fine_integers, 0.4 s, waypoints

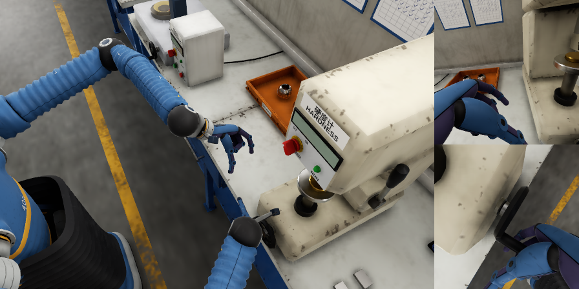R 741 -307 81, 29 84 -47, -1 -48 -87, 45, tips 15 -1 143, 15 84 142, 6 35 81, -8 32 72. L 777 -212 237, 21 -53 -82, -94 -35 -1, 56, tips 15 8 141, 15 -91 142, 7 -35 81, -9 -32 70. Camera 473 -651 1020, 27 54 -80, 89 -45 0
74071,-30668,8062,-20599,1896,-3046,4502,1500,-71,14257,1507,8377,14205,639,3484,8056,-802,3207,7206,77743,-21187,23717,22310,-15476,7135,5558,1493,797,14140,1502,-9054,14223,687,-3467,8075,-865,-3156,7037

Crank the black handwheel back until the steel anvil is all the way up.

74357,-37318,8651,-20803,1713,-2874,4426,1517,-96,14216,1511,8444,14210,639,3333,8003,-895,3113,7028,77765,-21076,23781,22310,-15478,7137,5555,1499,739,14162,1493,-9061,14189,688,-3468,8086,-866,-3147,7075
